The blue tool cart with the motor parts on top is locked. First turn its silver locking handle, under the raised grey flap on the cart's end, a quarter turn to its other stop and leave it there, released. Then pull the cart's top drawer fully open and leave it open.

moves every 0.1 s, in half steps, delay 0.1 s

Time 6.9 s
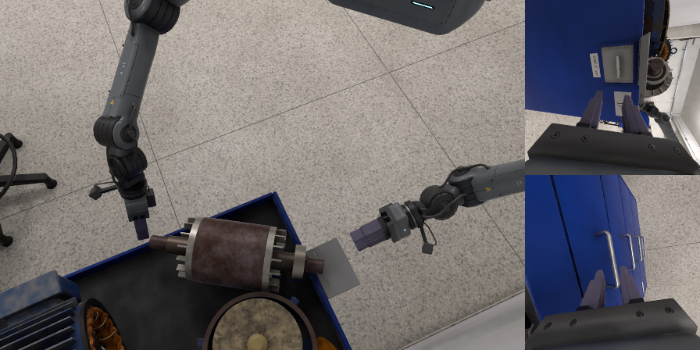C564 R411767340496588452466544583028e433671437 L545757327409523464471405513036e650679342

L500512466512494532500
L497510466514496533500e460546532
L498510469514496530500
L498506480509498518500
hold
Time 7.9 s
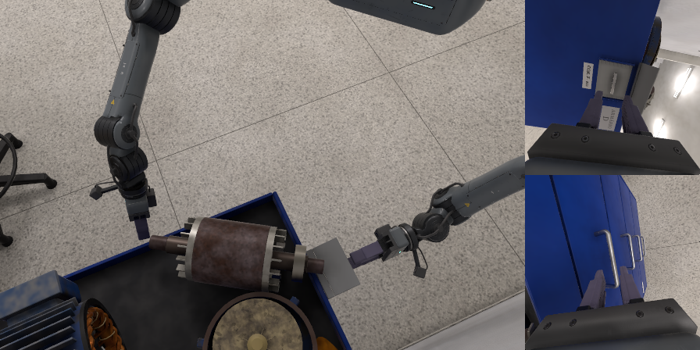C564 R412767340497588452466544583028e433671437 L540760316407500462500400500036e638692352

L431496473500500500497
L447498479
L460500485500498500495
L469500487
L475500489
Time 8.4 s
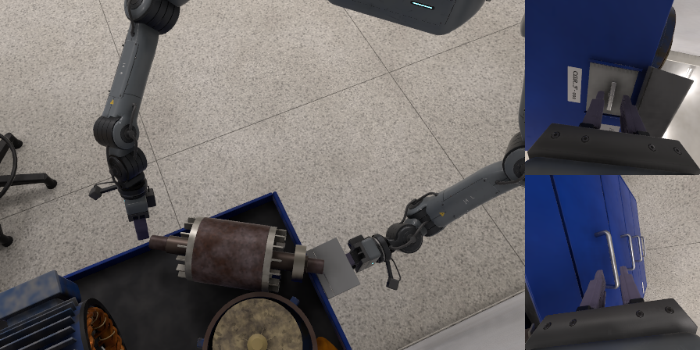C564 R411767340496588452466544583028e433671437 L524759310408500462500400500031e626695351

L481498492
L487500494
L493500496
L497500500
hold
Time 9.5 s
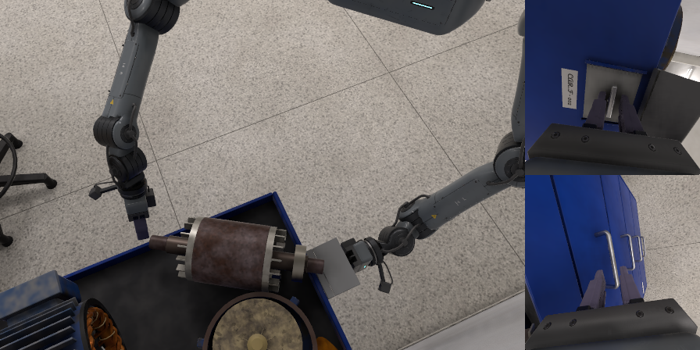C564 R411767340496588452466544583028e433671437 L520759308408500461500400500018e622696351

hold
hold
L500496500506500502500
L500496500532500514500
L500496500563500528500
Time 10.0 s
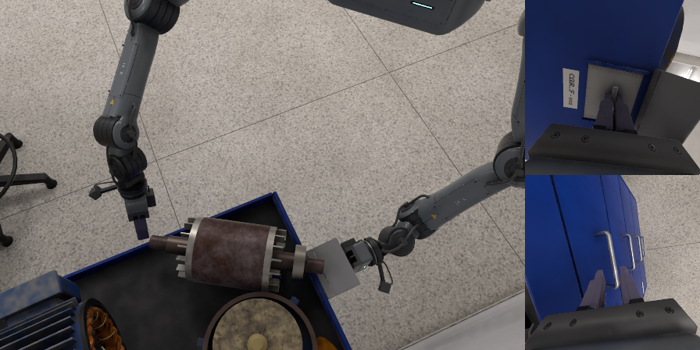C564 R411767340496588452466544583028e433671437 L520759308408500461500400498008e622696351

L500496500585500536500e513504509
L500496500597500540500
L500494500598500542500
L500494500598500542500
L500494500593500539500
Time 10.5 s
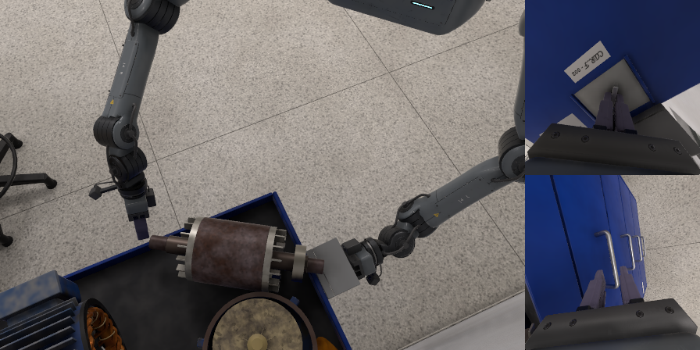C564 R411767340496588452466544583028e433671437 L520760308408500462529435429008e625698355

L500494500584498534500
L498494499562498526500
L500494497538500517500
L500494497519500508500
L500494497507500504528
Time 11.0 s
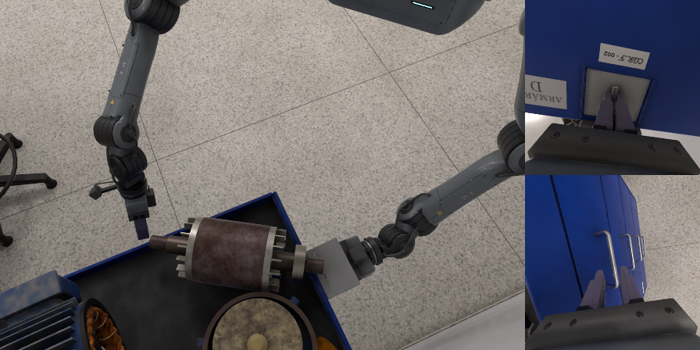C564 R411767340496588452466544583028e433671437 L520760308408500462538501408008e628700360

L500494497507500504500
hold
hold
hold
hold
hold
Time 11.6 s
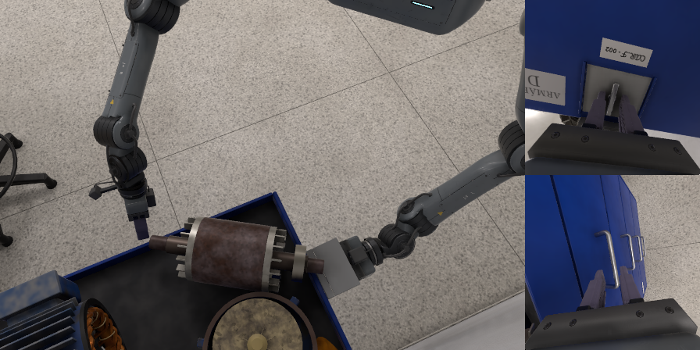C564 R411767340496588452466544583028e433671437 L520758308408500462538504408034e629699359

hold
hold
hold
L542502522e537494503
L580504545501500498500e574486508
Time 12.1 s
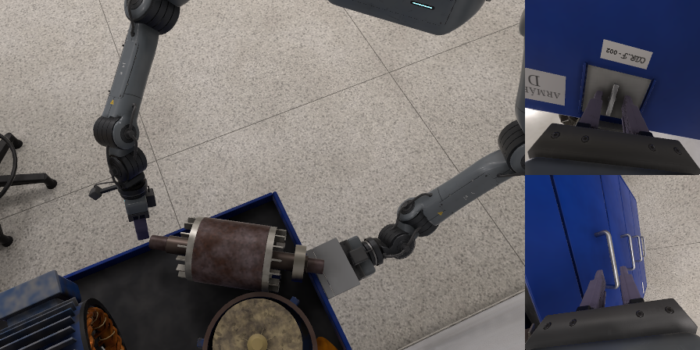C564 R411767340496588452466544583028e433671437 L521758308408500462538505408036e629699360

L587502564503500490500
L561492573504500483500
L520484575506502474500
L486482575509502468500
L470480572510502467500
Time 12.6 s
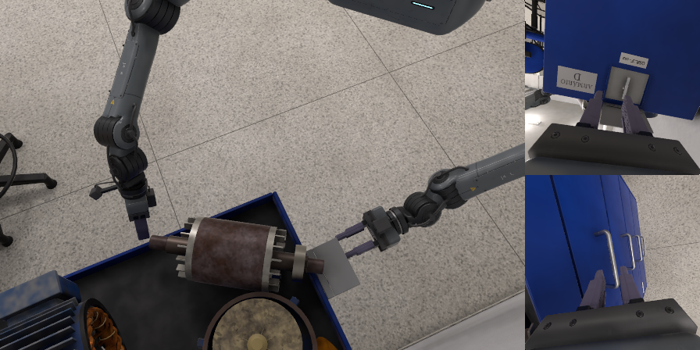C564 R412767340496588452466544583028e433672437 L536757327409517462539503408036e651692360

L467478569511502465500
L467474561511500465500
L462468551511500465500e486496480
L455462543514502465500
L452456535514502465500
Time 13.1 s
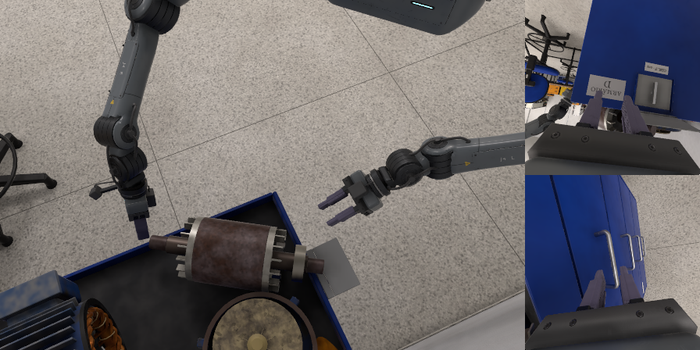C564 R411767340496588452466544583028e433671437 L526749344420550467538500408036e653688357

L450454531514500465500
L451456529516500466500
L452460525513500469500e424528496
L456464521511500472500e416554544
L455472516509500474500e397574591
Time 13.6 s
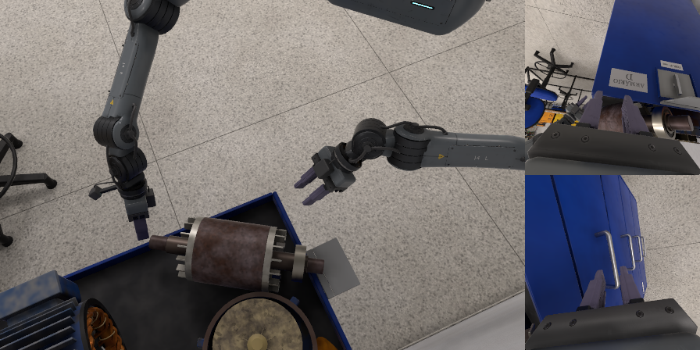C564 R411767340496588452466544583028e433671437 L512737352439576475538500408036e637692351

L448482511509500477500e373572618
L439488506509500477500e354550620
L438494505509500477500
L438498502508500481500
L453500500505500488500
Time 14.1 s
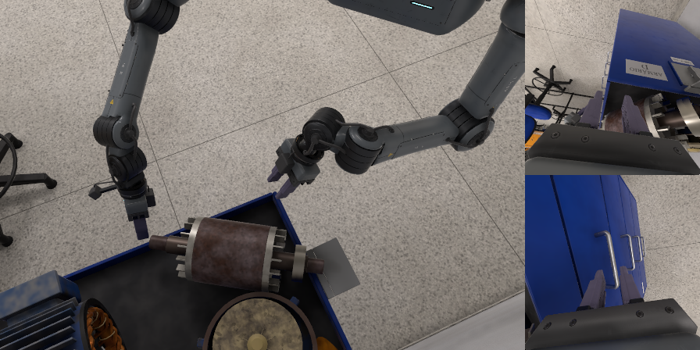C564 R411767340496588452466544583028e433671437 L497733354457589483539501408036e602707378

L479498497
L498500499500500497500
hold
hold
R512534489 L484528497
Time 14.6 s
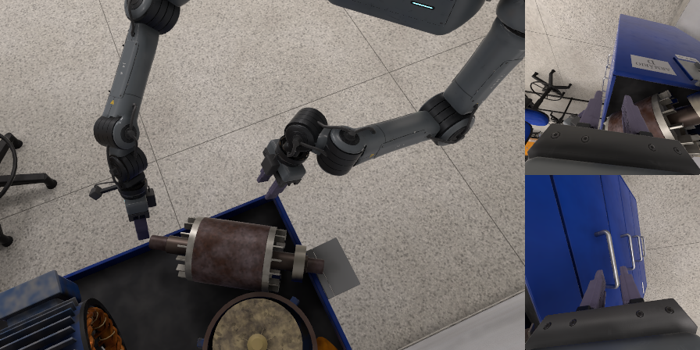C564 R411767340496588452466544583028e433671437 L492733354461591484539500408036e592705381

R527566478 L472554492
R529570472 L478556486499502502500
R515556476 L482546490
R501542483 L484536497502500501500
R499530486 L487526497
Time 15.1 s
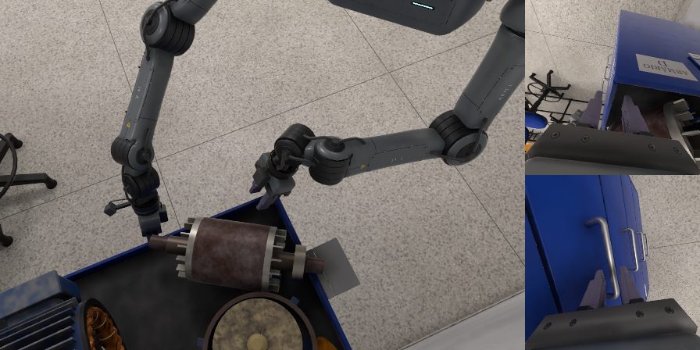C564 R416782334497588452466544583028e441678427 L487745352461591484538500407036e594702368

R500522487 L491520495
R499518489 L495516496
R498510496 L497508497
hold
R499500502 L499500502
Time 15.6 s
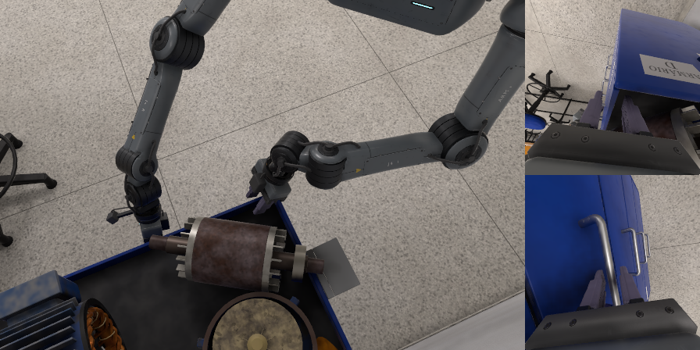C564 R416786332497588452466544583028e446680418 L485749351461590484538500408036e593700365

R500500500500500500472 L500500503500500500464
hold
hold
hold
hold
